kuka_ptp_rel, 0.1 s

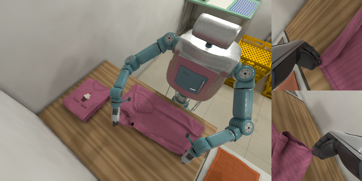R joints 63 36 -53 67 64 -53 -11, 648 -250 932, 8 -1 -100, 85 51 7, 0, tips 15 43 123, 21 57 125, 4 53 123. L joints 50 33 -49 82 43 -79 31, 528 232 847, -34 1 -94, -94 5 34, 2, tips 16 -41 122, 21 -57 124, 4 -58 124. Torso joints 341. Base. Camera 859 75 1864, -44 -34 -83, -61 79 0

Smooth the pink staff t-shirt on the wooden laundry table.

R: PTP_REL {A1 0.04, A2 1.50, A3 0.41, A4 2.73, A5 1.18, A6 -1.53, A7 -0.39}
R: GRIP(0.4)
L: PTP_REL {A1 -0.49, A2 0.62, A3 0.11, A4 1.50, A5 -0.41, A6 0.12, A7 0.71}
L: GRIP(0.0)
